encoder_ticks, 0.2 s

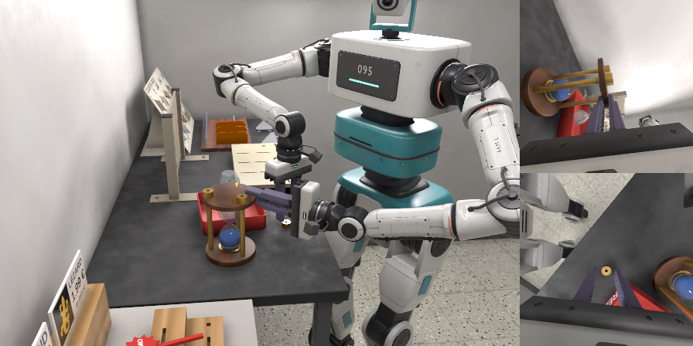R joints 79 27 -102 118 -106 80 -1, 328 -67 43, 0 0 -100, 100 9 0, 40. L joints 50 47 -89 105 -126 -19 91, 471 -26 161, 43 -90 0, 0 0 100, 10. Torso joints 389. Base. Camera 977 748 645, -51 -75 -42, -83 56 0
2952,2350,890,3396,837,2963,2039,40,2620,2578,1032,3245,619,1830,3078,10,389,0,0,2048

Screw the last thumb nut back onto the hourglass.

2950,2349,889,3395,835,2962,2039,40,2617,2576,1032,3241,616,1823,3075,1,389,0,0,2048
